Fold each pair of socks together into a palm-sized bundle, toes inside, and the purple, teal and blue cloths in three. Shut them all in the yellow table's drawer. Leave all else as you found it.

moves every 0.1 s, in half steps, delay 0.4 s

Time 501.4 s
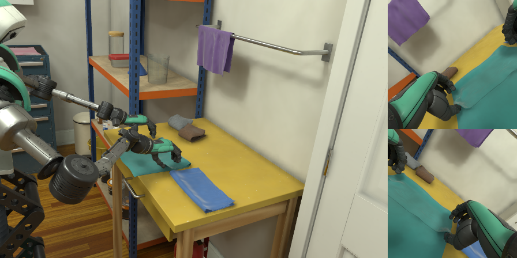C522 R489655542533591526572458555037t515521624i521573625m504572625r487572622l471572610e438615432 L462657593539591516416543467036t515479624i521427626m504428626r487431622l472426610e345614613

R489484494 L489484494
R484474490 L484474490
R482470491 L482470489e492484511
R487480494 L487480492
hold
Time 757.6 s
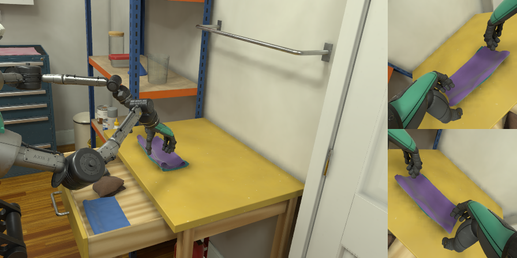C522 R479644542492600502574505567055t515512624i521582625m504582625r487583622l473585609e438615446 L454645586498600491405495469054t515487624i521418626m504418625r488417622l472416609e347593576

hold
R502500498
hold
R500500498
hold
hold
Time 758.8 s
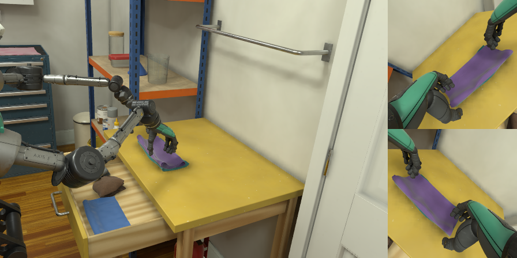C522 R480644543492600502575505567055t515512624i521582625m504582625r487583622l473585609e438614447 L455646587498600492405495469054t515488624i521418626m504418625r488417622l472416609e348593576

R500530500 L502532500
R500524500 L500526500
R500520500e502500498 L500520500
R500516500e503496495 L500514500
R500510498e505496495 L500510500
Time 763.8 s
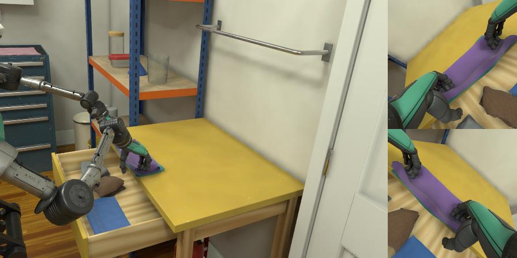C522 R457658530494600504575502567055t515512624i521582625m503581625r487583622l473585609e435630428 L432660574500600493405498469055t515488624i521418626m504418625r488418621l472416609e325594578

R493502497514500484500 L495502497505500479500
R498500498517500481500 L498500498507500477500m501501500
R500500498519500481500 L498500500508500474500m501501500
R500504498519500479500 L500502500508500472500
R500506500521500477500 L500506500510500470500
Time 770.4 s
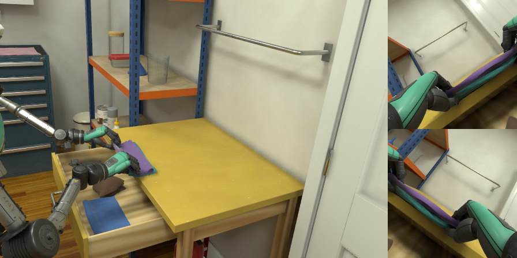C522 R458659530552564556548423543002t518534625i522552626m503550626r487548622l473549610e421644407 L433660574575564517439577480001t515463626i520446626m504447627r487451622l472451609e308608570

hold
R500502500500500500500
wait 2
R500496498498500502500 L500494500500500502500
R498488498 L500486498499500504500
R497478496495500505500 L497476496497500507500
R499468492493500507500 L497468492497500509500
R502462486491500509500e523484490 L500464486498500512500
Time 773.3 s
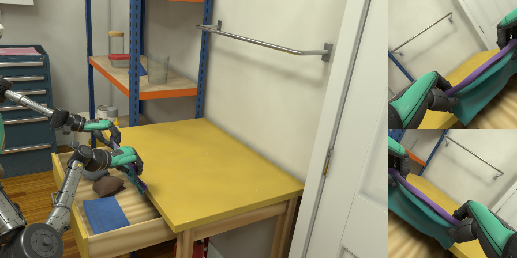C522 R463644503536584541563446556002t518534625i523552626m505550627r487548622l473549610e432628383 L437645546553584510420554474001t515463626i520446626m503447626r487452622l472451609e317607573

R505522467497500505500 L505524467499500506500e523524490
R504526471496500503500 L506526471499500506500
R502530475496500503500 L505528477499500504500
R502532484496500503500 L502532486498500502500
R500534490496500503500 L501534492498500502500
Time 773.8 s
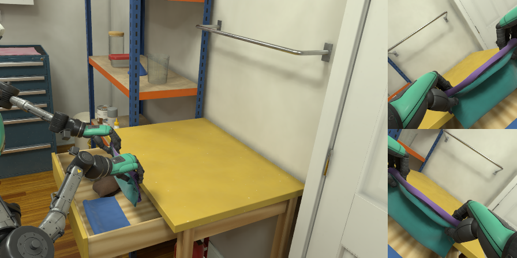C522 R465647492532586539565450557002t518534625i523552626m505550627r487548622l473549610e431623374 L439648536550586508418550473001t515463626i520446626m503447626r487452622l472451609e323612572

R501534494498500502500e497500496 L499534494
R499534496498500502500 L499534496500500502500
R501528496 L500528498500500502500
R500520498 L500520500
R500510498
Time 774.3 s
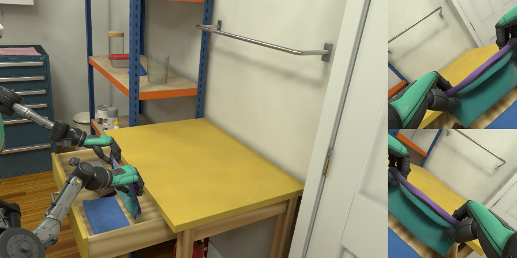C522 R465655487530588536566453559002t518534625i523552626m505550627r487548622l473549610e429621369 L440656530547588507416547473001t515463626i520446626m503447626r487452622l472451609e327618569

hold
hold
R500498500
hold
hold
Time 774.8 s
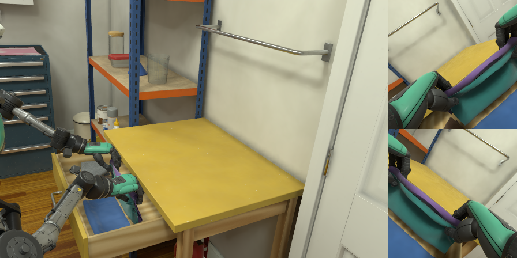C522 R465661486529589535566454559002t518534625i523552626m505550627r487548622l473549610e428622369 L440662530546589507415546473001t515463626i520446626m503447626r487452622l472451609e327620567

R500498500
R500496500 L500500500
hold
R500498500
hold
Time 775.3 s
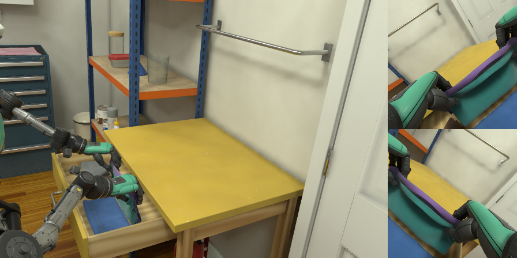C522 R465661486529589535566454559002t518534625i523552626m505550627r487548622l473549610e428622369 L440662530546589507415546473001t515463626i520446626m503447626r487452622l472451609e327620567

hold
hold
hold
hold
hold
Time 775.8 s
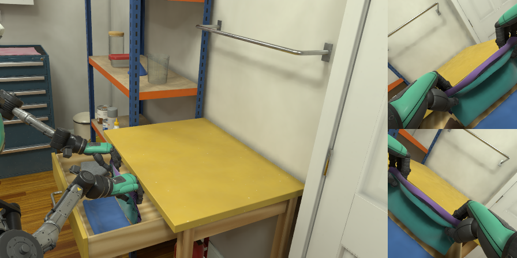C522 R465661486529589535566454559002t518534625i523552626m505550627r487548622l473549610e428622369 L440662530546589507415546473001t515463626i520446626m503447626r487452622l472451609e327620567

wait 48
R500508500503502493500 L500508502501500492500
R500516500508502487500 L500516502502502484500
R498522500512502484500 L498522502503502481500
R500522498512500484500 L498520500505500481500
R500524498512500486500 L500522500505500481500
R500524498512500486500 L500522500506500483500
R498522498512500488500 L498522500506500483500
R498518498510500488500 L498518498504500485500
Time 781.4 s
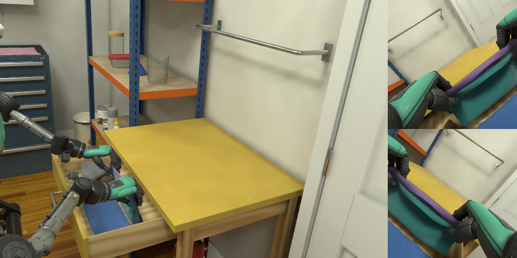C522 R466663486535586538564448557002t518534625i523552626m505550627r487548622l473549610e425625369 L441665530552585508419552474001t515463626i520446626m503447626r487452622l472451609e324622566

L498512500
R500502500
hold
hold
hold
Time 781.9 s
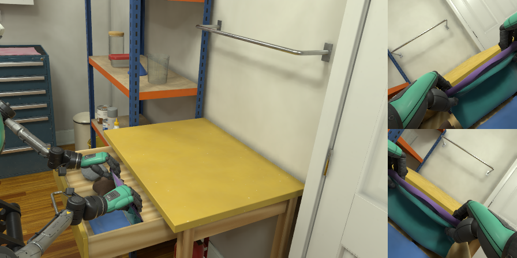C522 R466669486545575548556434550002t518535625i523552626m505550627r487548622l473549610e416631368 L441670530565575512429566477001t515463626i520446626m503447627r487452622l472451609e321628561

hold
hold
hold
hold
hold
hold
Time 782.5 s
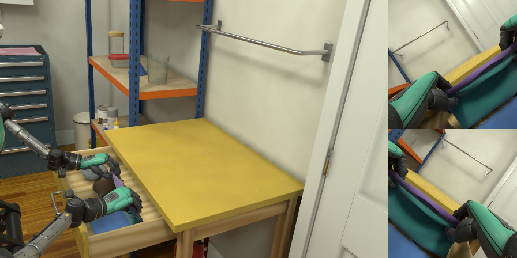C522 R466669487546574548556433549002t518535625i523552626m505550627r487548622l473549610e416632369 L441671530566574512429567477001t515463626i520446626m503447627r487452622l472451609e321628561

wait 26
R496502499498500500500 L496502499
R493506495496502501500 L493504495496502503500
R489510494494502503500 L491510493495502507500
R489512494493500505500 L489512494497502509500
R487514494493500507500 L487514494497500509500e501492506
R485514492493500509500 L485516492496500511500
R482514491490500512500 L482514491496500515500
R482514491488500514500 L480514489494500517500
R482514491486500516500 L480514489493500521500
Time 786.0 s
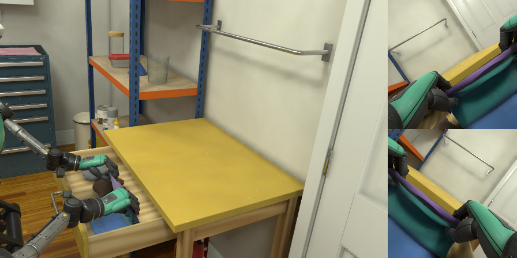C522 R464671485545577545557436552002t518535625i523552626m505550627r487548622l473549610e416632368 L439673529563577509426564476001t515463626i520446626m503447627r487452622l472451609e320628561

R478514489485500519500 L482514489493500523500
R480512489483500519500 L482514489493500523500
R480512489483500519500 L480514489492500526500
R480514491483500521500e525486504 L480514489492500526500
R480514491481500521500 L482514489492500528500
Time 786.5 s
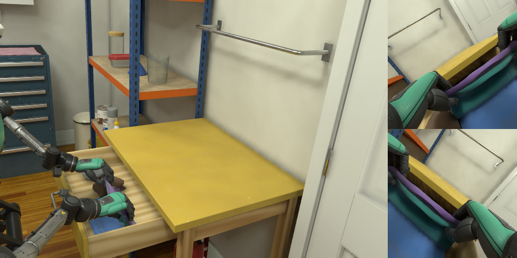C522 R459676483536585537564448557002t518535625i523552626m505550627r487548622l473549610e418629367 L434677526552585506419552473001t515463626i520446626m503447626r487452622l472451609e320625563

R482512491481500521500 L484514490492500528500
R485512492481500521500 L484512490492500528500
R487510494483500519500 L487510492491500524500
R491506495486500516500 L491506495493500519500
R495502497 L496504499496500513500
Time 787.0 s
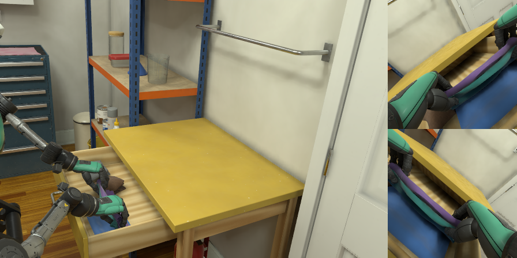C522 R453680480520595523571470563002t518534625i523552626m505550627r487548622l473549610e423626368 L428682523532595499409530470001t515463626i520446626m503447626r487452622l472451609e323623565

R500500498497500505500
hold
hold
R500500500
hold
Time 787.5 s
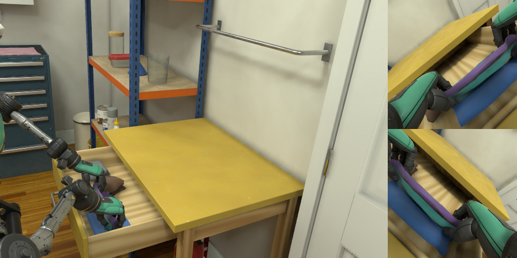C522 R450683478506599510575489566002t518534625i523552626m505550627r487548622l473549610e426626371 L425684521514599493405511469001t515463626i520446626m503447626r487452622l472451609e326622566

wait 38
R495502497 L495502497500500502500
R491506495498500502500 L491506495501500504500
R489508494497498505500 L489510494499500506500
R491508495495498505500i497486494m500491495 L491510495497500507500
R493506497495500505500t499519493i497492497m500496497r500504500l499504500 L493506497t502480492i500509496m501504497r500497500l500496500
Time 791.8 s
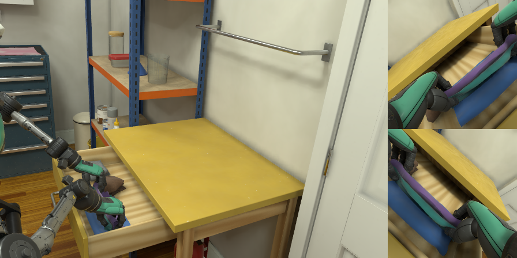C522 R450683478505599510575490566002t519534625i523552626m505550627r487548622l473549610e426626371 L425684521513599493405510469001t515463626i520446626m503447626r487452622l472451609e326622566

R498504498t497512497i498497498m500500498r500505500l500505500 L496502499498500502500t501488496i500505498m501502498r500496500l500495500
Rt497499499i499509500m500510499r500514501l499512500 L498500500500500502500t500502499i501495499m501494499r500489500l499489501
R500498498t497492499i500516500m500513498r500516501l500516500 L500498500t500509499i500488500m500488499r500486500l500484500
R498496498t497483499i500520498m500521498r500518500l500519500 L500496500t500517498i500480498m500481498r500482500l500483500
R498496500t498479499i500521498m500520499r500517499l499518500 L498496498t500521498i500479498m500480499r501482500l499483500
